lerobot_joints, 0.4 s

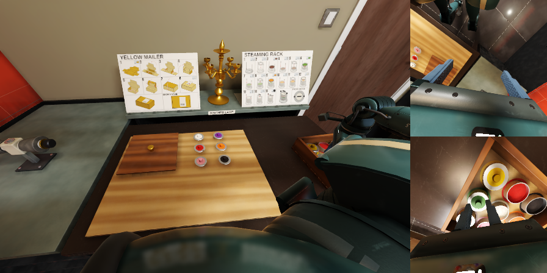R joints 94 124 -99 101 -93 85 -46, 164 -630 75, 1 0 -100, 40 -91 0, 32. L joints 4 137 39 113 151 -100 45, 263 235 419, 0 0 -100, 0 100 0, 110. Torso joints 328. Base. Head -30 42. Camera 102 -42 483, 64 -37 -67, -50 -87 0
{"right_j1.pos": 93.8, "right_j2.pos": 123.8, "right_j3.pos": -98.6, "right_j4.pos": 101.2, "right_j5.pos": -93.1, "right_j6.pos": 84.7, "right_j7.pos": -46.1, "right_grip.pos": 29, "left_j1.pos": 4.3, "left_j2.pos": 136.5, "left_j3.pos": 39.4, "left_j4.pos": 112.8, "left_j5.pos": 150.6, "left_j6.pos": -100.1, "left_j7.pos": 44.6, "left_grip.pos": 100, "t1.pos": 328.2, "forward.pos": 0.0, "left.pos": 0.0, "turn_left.pos": 0.0, "pan.pos": -30.0, "tilt.pos": 42.0}

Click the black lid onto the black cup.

{"right_j1.pos": 93.8, "right_j2.pos": 121.4, "right_j3.pos": -91.9, "right_j4.pos": 109.5, "right_j5.pos": -91.4, "right_j6.pos": 92.0, "right_j7.pos": -35.2, "right_grip.pos": 29, "left_j1.pos": 4.3, "left_j2.pos": 136.5, "left_j3.pos": 39.4, "left_j4.pos": 112.6, "left_j5.pos": 150.6, "left_j6.pos": -100.1, "left_j7.pos": 44.6, "left_grip.pos": 100, "t1.pos": 327.6, "forward.pos": 0.0, "left.pos": 0.0, "turn_left.pos": 0.0, "pan.pos": -29.8, "tilt.pos": 41.9}
